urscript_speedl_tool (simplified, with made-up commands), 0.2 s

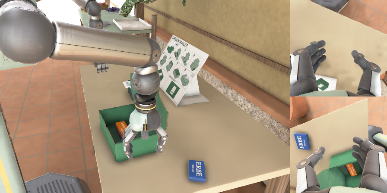R 5 500 596, -1 100 0, -100 0 -6, 74, tips 0 -46 145, 23 45 147, 0 45 147, -23 45 147. L -253 492 1283, -1 100 -1, -54 0 84, 70, tips 0 44 145, 23 -42 147, 0 -43 147, -23 -42 147. Base. Camera 631, 1 47 88, 100 -1 0

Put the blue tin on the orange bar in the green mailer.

right: speedl(in_tool([0.001, -0.202, 0.053, 0.01, -0.01, 0.23]), a=5)
right: rq_move(101)
right: set_thumb([0.000, 0.000, 0.000])
right: set_index([0.000, 0.000, 0.000])
right: set_middle([0.000, 0.000, 0.000])
right: set_ring([0.000, 0.000, 0.000])
left: speedl(in_tool([-0.004, -0.001, 0.002, 0.00, 0.00, 0.00]), a=5)
left: rq_move(113)
left: set_thumb([0.000, 0.000, 0.000])
left: set_index([0.000, 0.000, 0.000])
left: set_middle([0.000, 0.000, 0.000])
left: set_ring([0.000, 0.000, 0.000])
set_base([0.000, 0.000, 0.00])
